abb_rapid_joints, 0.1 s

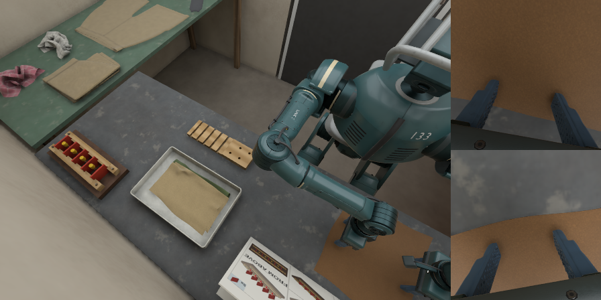R joints 96 4 -98 101 -85 81 5, 350 66 819, 0 1 -100, -100 0 0, 66. L joints 99 68 -103 127 90 -84 -31, 358 264 819, 0 0 -100, -100 0 0, 66. Torso joints 266. Base. Camera 645 -152 1576, -38 -31 -87, -57 82 -4
T_ROB_R: MoveAbsJ [96.1,4.3,-98.4,100.5,-85.2,80.8,5.4], vmax, fine, tool0;
T_ROB_R: g_MoveTo 66.0;
T_ROB_L: MoveAbsJ [99.2,67.6,-103.5,126.6,89.9,-83.9,-31.3], vmax, fine, tool0;
T_ROB_L: g_MoveTo 66.2;
Set_torso [266.4];
Set_base [0.0,0.0,0.0];

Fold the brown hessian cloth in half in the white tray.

T_ROB_R: MoveAbsJ [95.7,4.2,-98.8,100.5,-85.6,80.4,5.5], vmax, fine, tool0;
T_ROB_L: MoveAbsJ [98.7,67.5,-103.7,126.5,89.3,-83.4,-31.2], vmax, fine, tool0;
Set_base [0.0,-0.2,0.0];
